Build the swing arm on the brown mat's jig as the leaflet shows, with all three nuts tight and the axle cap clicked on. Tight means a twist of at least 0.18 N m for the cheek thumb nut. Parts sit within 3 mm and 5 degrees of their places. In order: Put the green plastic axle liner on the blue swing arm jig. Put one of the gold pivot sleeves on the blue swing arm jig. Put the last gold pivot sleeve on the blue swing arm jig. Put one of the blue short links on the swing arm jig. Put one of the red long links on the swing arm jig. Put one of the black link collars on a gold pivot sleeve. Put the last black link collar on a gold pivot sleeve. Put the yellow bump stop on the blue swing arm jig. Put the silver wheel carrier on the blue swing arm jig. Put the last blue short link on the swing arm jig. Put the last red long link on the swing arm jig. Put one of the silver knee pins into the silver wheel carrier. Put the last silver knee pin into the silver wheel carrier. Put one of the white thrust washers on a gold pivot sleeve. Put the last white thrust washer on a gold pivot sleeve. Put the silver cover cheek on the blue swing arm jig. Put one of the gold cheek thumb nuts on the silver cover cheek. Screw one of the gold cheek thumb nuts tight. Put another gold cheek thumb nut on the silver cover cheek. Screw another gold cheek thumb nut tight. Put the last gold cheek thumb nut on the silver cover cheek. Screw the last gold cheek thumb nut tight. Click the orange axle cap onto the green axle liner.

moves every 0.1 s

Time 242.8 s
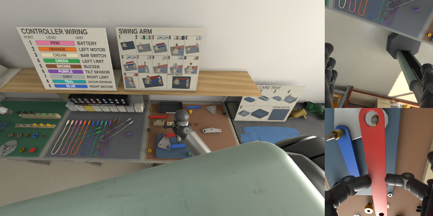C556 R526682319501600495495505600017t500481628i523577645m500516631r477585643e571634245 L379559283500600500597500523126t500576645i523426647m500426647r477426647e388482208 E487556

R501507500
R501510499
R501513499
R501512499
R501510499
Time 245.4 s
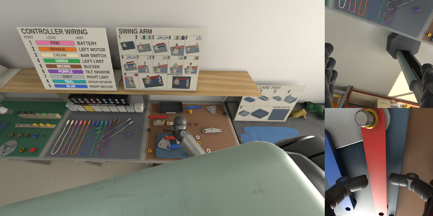C556 R526697319501600495495505600027t500476628i523588640m500522631r477590640e566635242 L379559283500600500597500523126t500576645i523426647m500426647r477426647e388482208 E487556

Ri500515490r500513490
Ri500510493
Rt500500501i500507494r500507494
Rt500498501m500502500r500507494
R501494499t500496500i500501499m500504499r500507494
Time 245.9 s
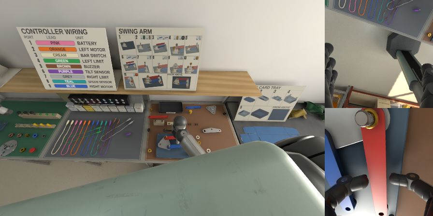C556 R526696319501600495495505600028t500476629i523599632m500522631r477599633e566635242 L379559283500600500597500523126t500576645i523426647m500426647r477426647e388482208 E487556

R498487500500498500500t500496500r500504496
R486479503501485501500i500503498r500502498
R472474507502471502500i500504496m500501500r500501499
R461472510502461502500i500502498
R455473512502457501500
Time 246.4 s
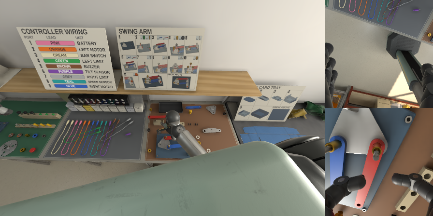C556 R512684322501600499451502587035t500473629i523602629m500525630r477603629e565635248 L379559283500600500597500523126t500576645i523426647m500426647r477426647e388482208 E487556

R452479514501455502500
R451489516500455502500
R452503516501465501500
R456516515501477501500
R459529515501487501500
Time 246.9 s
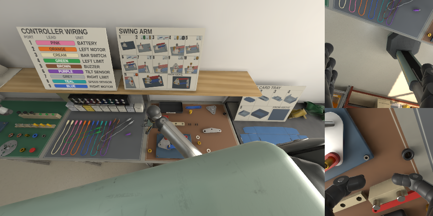C556 R486685331501600500408501540035t500473629i523602629m500525630r477603629e548634262 L379559283500600500597500523126t500576645i523426647m500426647r477426647e389482208 E487556

R463535514501495501500
R470533511501498501500
R478525508501499501500
R489513503
R498504500
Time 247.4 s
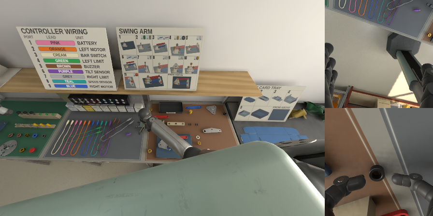C556 R474698335501600501407501536035t500473629i523602629m500525630r477603629e538631271 L379559283500600500597500523126t500576645i523426647m500426647r477426647e389482207 E487556

hold
hold
R502499500500500500500
R501499500
R501501499
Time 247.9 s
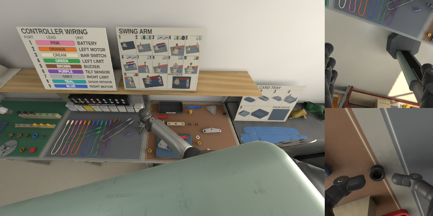C556 R474698335501600501407500536035t500473629i523602629m500525630r477603629e537631271 L379559283500600500597500523126t500576645i523426647m500426647r477426647e389482207 E487556

R501505499
R502507499
R501506499
R501504499
R501502499
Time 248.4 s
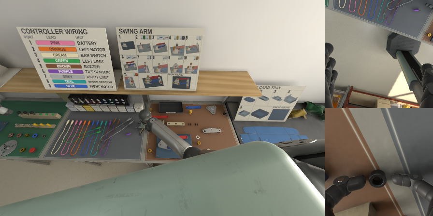C556 R474702335501600501407500536035t500473629i523602629m500525630r477603629e537631271 L379558283500600500597500523126t500576645i523426647m500426647r477426647e389482207 E487556

hold
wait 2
Rt500504500m500497500
Rt500506500m500495500
hold
Rm500495500
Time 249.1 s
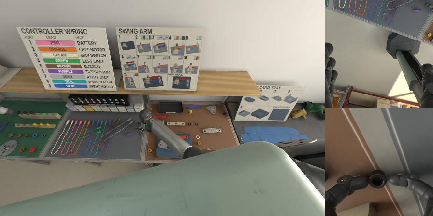C556 R474702335501600501407500536026t500477629i523602629m500521630r477603629e537631271 L379559283500600500597500523126t500576645i523426647m500426647r477426647e389482207 E487556

Rt500502500m500495500
Rt500502500m500495500
Rt500503500m500495500
Rt500499500m500499500
Rt500502498i500498502m500495497r500498502
Rt500506496i500494505m500489494r500494505
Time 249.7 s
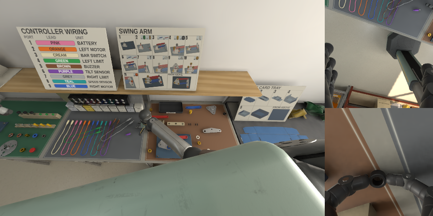C556 R474702335501600501407500536020t500478629i523602629m500517630r477602629e537631271 L379559283500600500597500523126t500576645i523426647m500426647r477426647e389482207 E487556

Rt500509495m500486492
Ri500494505r500494505
Rt500510496i500494505m500486493r500494505
Ri500494505r500494505
Ri500494505r500493505
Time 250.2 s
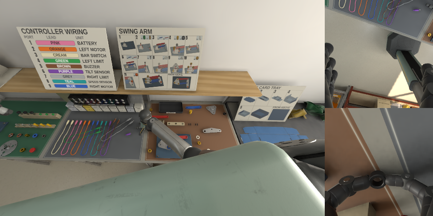C556 R474701335500600501407500536017t500480628i523597634m500515630r477597634e537631271 L379559283500600500597500523126t500576645i523426647m500426647r477426647e389482207 E487556

Ri500492506r500492505
hold
R502498499
R503493499r500493504
R510485495500500499500r500493504
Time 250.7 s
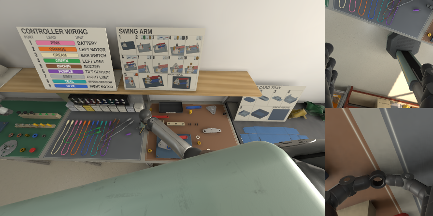C556 R474700335500600501407499536017t500480628i523591639m500515630r477590639e538631270 L379559283500600500597500523126t500576645i523426647m500426647r477426647e389482207 E487556

R523475488r500493504
R535468481501499501500r500493504
R542463477r500493503
R546464476501499501500t500508496r500494503
R547468476500500502500
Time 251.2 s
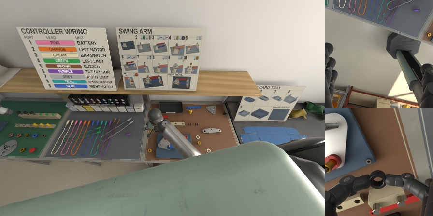C556 R491683326498600503406497535017t500480628i523589640m500515630r477580644e552635256 L379558283500600500597500523126t500576645i523426647m500426647r477426647e389482207 E487556

R543481478
R535498480497501500500
R524506485496501500500
R511504493
hold
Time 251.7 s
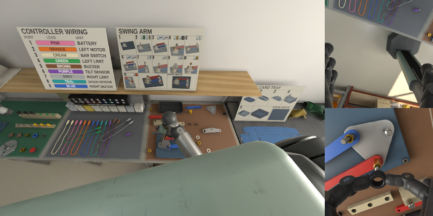C556 R507680317496600499407496536017t500480628i523589640m500515630r477578645e558635242 L379559283500600500597500523126t500576645i523426647m500426647r477426647e388482208 E487556

hold
hold
R501502499500500499500
R501505500
R502507500501500500500
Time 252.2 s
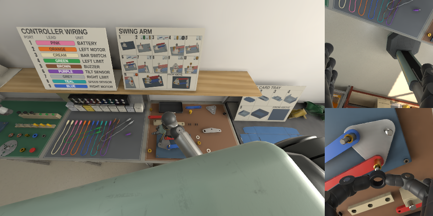C556 R507681318497600499407497536017t500480628i523589640m500515630r477578645e559635243 L379559283500600500597500523126t500576645i523426647m500426647r477426647e389482208 E487556

R501509500
R501512499
R501513499
R502513499
R501511499
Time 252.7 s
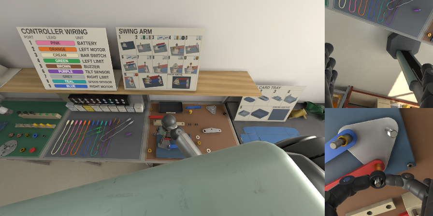C556 R507688318497600500407497536017t500480628i523589640m500515630r477578645e560635242 L379559283500600500597500523126t500576645i523426647m500426647r477426647e389482208 E487556

R501512499
R501512499
R502512500
R501510500
R501505499
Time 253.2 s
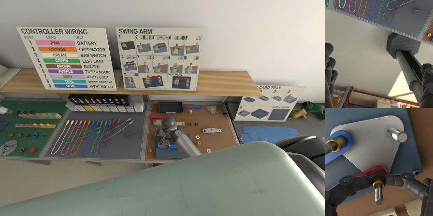C556 R507695318497600500407497536017t500480628i523589640m500515630r477578645e560635242 L379559283500600500597500523126t500576645i523426647m500426647r477426647e389482208 E487556

hold
hold
Rt500504498m500492496
Rt500500501m500499500
Rt500499500m500501500
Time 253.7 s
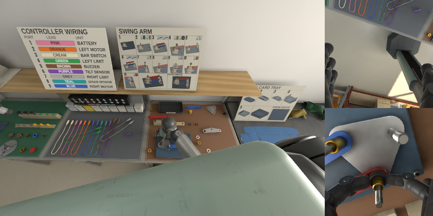C556 R507695318497600500407497536020t500480628i523589640m500517631r477578645e560635242 L379559283500600500597500523126t500576645i523426647m500426647r477426647e389482208 E487556

hold
Rt500499500
Rt500498500m500500499
Rt500495500m500504499
Rt500495500
Rt500495500m500503500
Rt500496500
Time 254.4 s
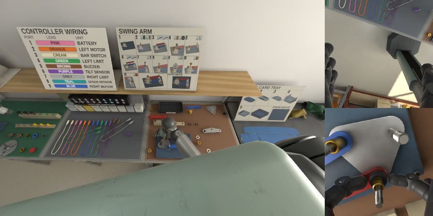C556 R507695318497600500407497536029t500474628i523589640m500521630r477578645e560635242 L379559283500600500597500523126t500576645i523426647m500426647r477426647e389482208 E487556

hold
Rt500499500
Rt500501500
hold
Rt500502500
R501495500t500498501i500506495m500504501r500512494
R501487500i500509493r500514492
R500481499t500499501i500507494r500514492
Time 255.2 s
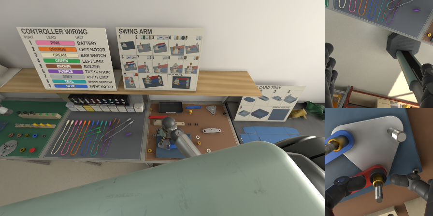C556 R507692318497600500407497536033t500473628i523591638m500524630r477587641e560635242 L379559283500600500597500523126t500576645i523426647m500426647r477426647e389482208 E487556

R500479499i500507495m500502500r500513491
R501480499r500511492
R501480500i500503497r500508494
R511485505501501500500i500508493
R528495513504502499500
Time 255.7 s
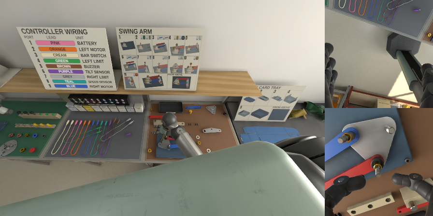C556 R509682319497600501407496536035t500473629i523595635m500525631r477601631e560635242 L379559283500600500597500523126t500576645i523426647m500426647r477426647e389482208 E487556

R542504520506502499500i500509493r500502498
R550506524507502499500i500504496
R554506525507505499500i500502498
R556506524505509500500
R556507523504513501500
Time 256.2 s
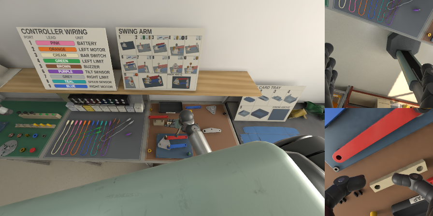C556 R534685332498599512410493544035t500473629i523602629m500525630r477601631e562635238 L379558283500600500597500523126t500576645i523426647m500426647r477426647e388482208 E487556

R556507522503516501500
R557506522502518501500
R557506521501518501500
R552506519501517501500
R543504516502514501500
